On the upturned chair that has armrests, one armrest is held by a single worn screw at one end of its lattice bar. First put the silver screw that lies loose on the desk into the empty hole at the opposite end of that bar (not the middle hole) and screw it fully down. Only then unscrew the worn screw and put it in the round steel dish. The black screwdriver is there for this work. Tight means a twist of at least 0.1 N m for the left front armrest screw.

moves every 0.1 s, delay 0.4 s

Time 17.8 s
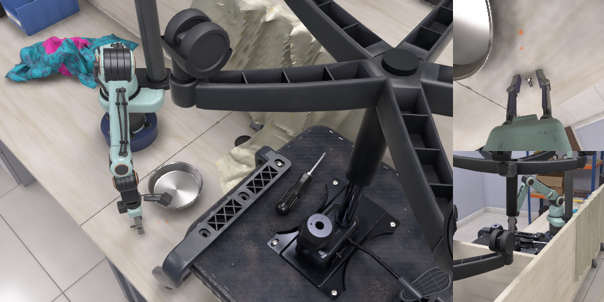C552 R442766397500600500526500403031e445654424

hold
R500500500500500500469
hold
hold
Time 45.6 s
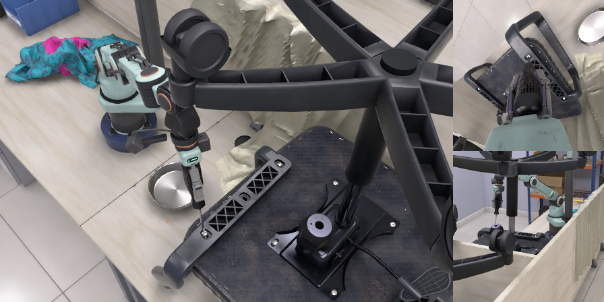C552 R485673364510598481455521587031e451655425

R500499500495447510500e499499500
R500500500497469505500e499499500
R500500500
hold
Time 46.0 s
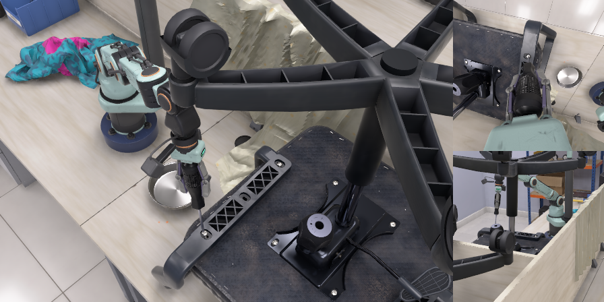C552 R485673364509598481401511510031e451655425

hold
hold
R501502499501501501500
R501505498
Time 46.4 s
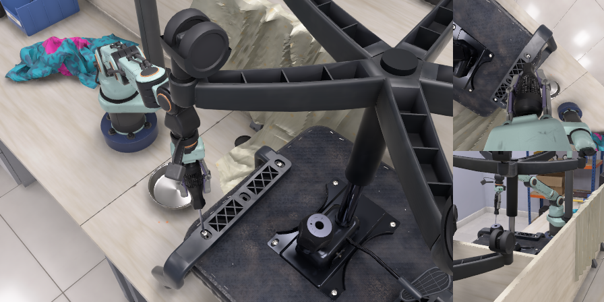C552 R485673364510598481402507483031e451655425

R502505498502500501500
R501504499502504500500e504504499
R500502499503524497500e503496504
R500502500504547493500e501489509
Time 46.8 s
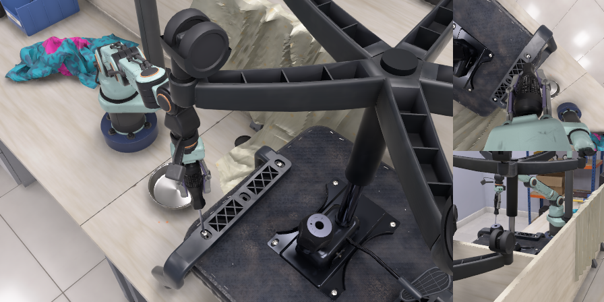C552 R486673364509598482402506483031e452657424

R500502500506565490500e503491509
R500502500507574488500e506496507
R500502500507578487500e510503503
R500502500507579487500e509506500
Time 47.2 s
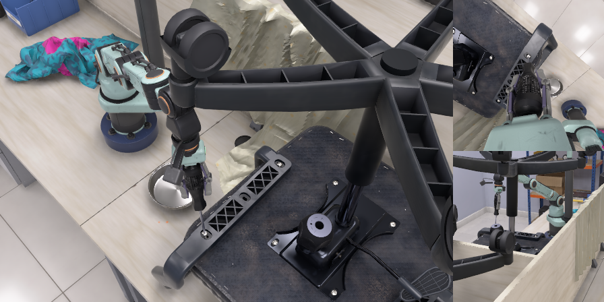C552 R486674364509598483401510503031e453657425

R500502500507579487500e505504500
R500502500507579487500e502502500
R500502500508579487500e500500500
R500502500508579487500e500500500
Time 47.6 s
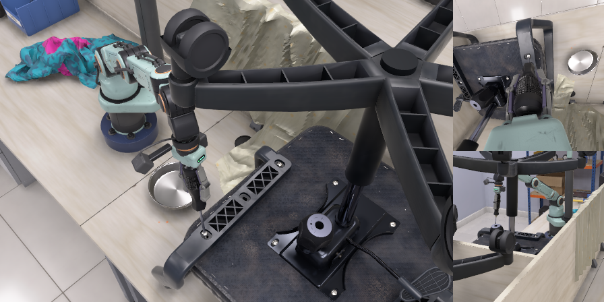C552 R486674364509598483437519575031e455656426

R500502500508579487500e500501500
R500502500507578487500e501501500
R500502500507578487500e501501500
R500502500507579487500e500500500
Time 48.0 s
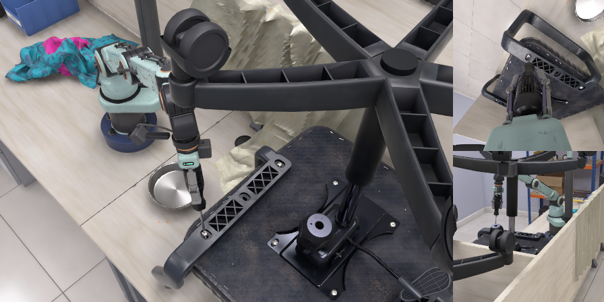C552 R486674364509598482519515597031e455656426

R500502500508579486500e500501499
R500502500507579486500e500501500
R500502500507579486500e500501500
R501502500507579487500e500500500
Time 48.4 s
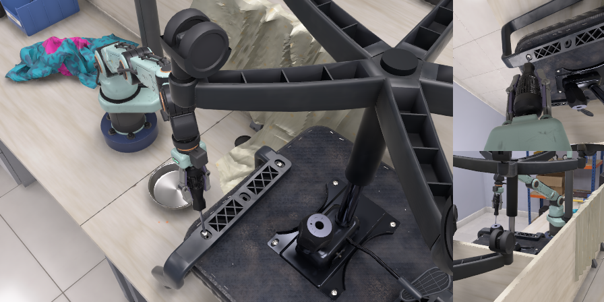C552 R486674364509598482587501549031e455656426

R501502499507579487500e499499500
R500502499507579486500e499500500
R500502499507579486500e500500500
R500502499507579486500e501501500
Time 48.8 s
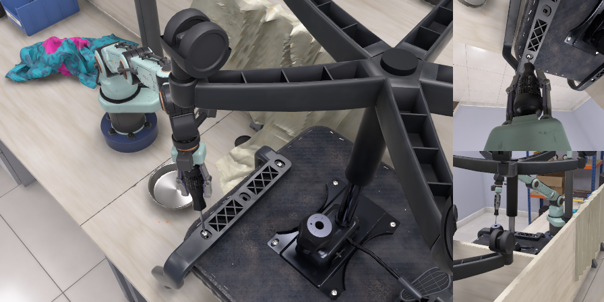C552 R486674364509598482593486465031e455656426

R501502499507578487500e501500500
R501502499507579487500e501501500
R501502499507579487500e502502499
R500502499507575487500e502503499
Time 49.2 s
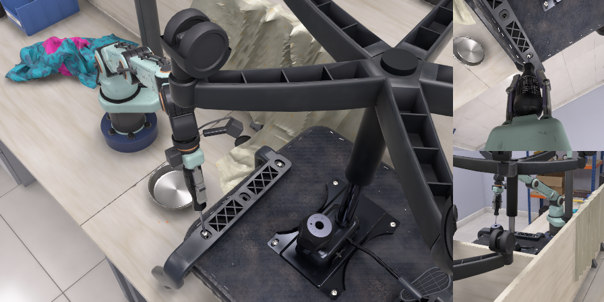C552 R486674364509598483541481411031e455656426

R500502499505555491500e502502499
Re501501500
hold
hold
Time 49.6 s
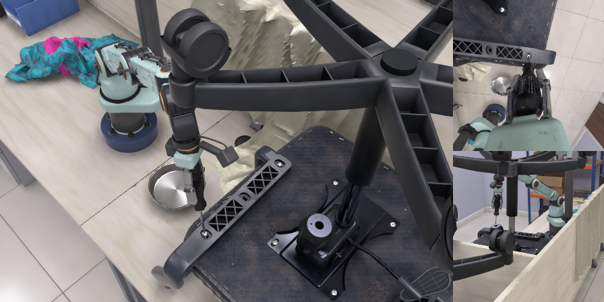C552 R486674364509598483447490415031e455657426

hold
hold
hold
R500499500499501500500e502499502
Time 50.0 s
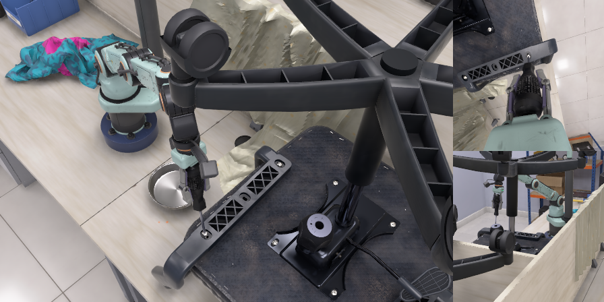C552 R486674364509598483427495432031e455657426

R500496501498496500500e502498503
R500496501496476504500
R499496501495453509500
R500498501494435512500
R499499500493427513500
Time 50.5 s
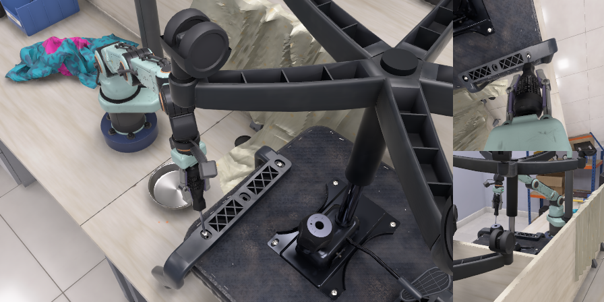C552 R486674364509598482427495432031e456657426

R500499500493424513500
R500500501493423514500
R500500500493423514500
R500500501493423514500
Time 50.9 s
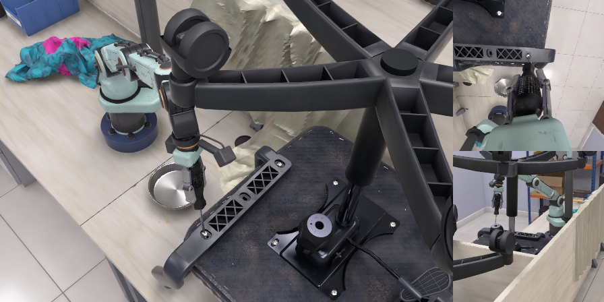C552 R486673364509598482479484404031e454654428

R499500500493423514500e498504495
R499500500493423514500e498500499
R500500500493423514500e499498501
R500500500493423514500e500499500
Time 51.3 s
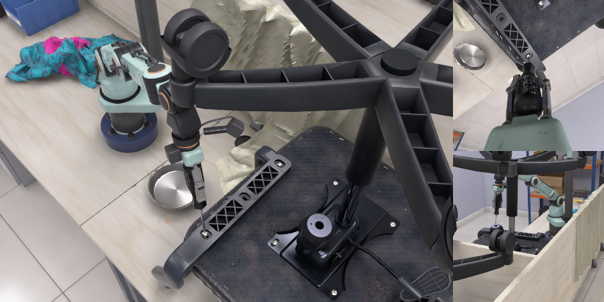C552 R486673364509598482561480424031e452655426

R500499500492423514500e500500500
R500499500492423515500e500500500
R500499500492423515500e500500500
R500500500493423515500e500500500
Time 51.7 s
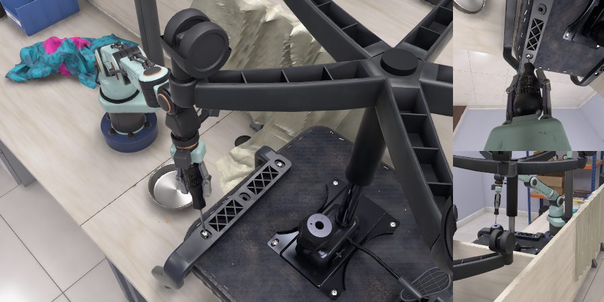C552 R486673364510598482599490499031e452655425

R500500500493423515500e500500500
R500500500493423514500e500501499
R500500500493423514500e499500500
R500500500493423514500e499500500
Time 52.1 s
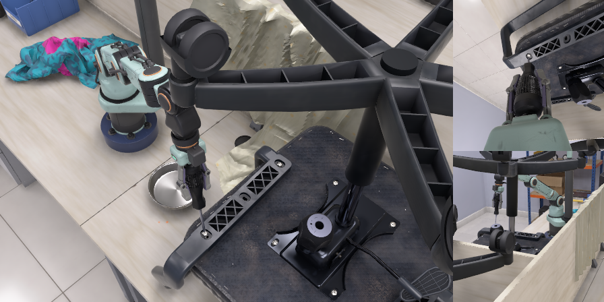C552 R486673364509598481574506567031e451655425

R500500500493422515500e500499501
R500499500492422515500e500500500
R500499500492422515500e500500500
R500499500492423514500e499500500
